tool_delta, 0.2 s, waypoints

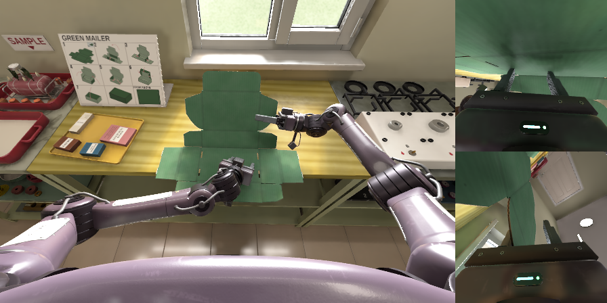R 114 477 499, -98 -3 20, -15 -55 -82, 51. L 54 590 366, 28 61 74, -93 0 36, 68. Base. Head 0 54. Camera 1468, 0 81 58, 100 0 0

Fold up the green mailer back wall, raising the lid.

R504518496498504482499 L517502508500505501500 B500500500
